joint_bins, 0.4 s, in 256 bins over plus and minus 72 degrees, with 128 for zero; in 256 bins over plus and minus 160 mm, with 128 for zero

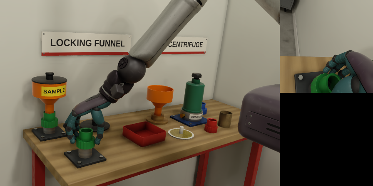R joints 4 65 31 96 5 -3 -54, 540 251 61, -1 0 -100, 61 80 0, 52, tips 15 13 124, 21 80 125, 4 81 125, -12 75 122, -28 77 110. Torso joints 830. Base. Camera -125 599 408, 76 -60 -26, -60 -80 9

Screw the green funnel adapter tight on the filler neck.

134 134 137 112 108 164 108 179 128 122 128 128 132 128 128 131 128 128 137 128 128 136 127 128 128 128 128
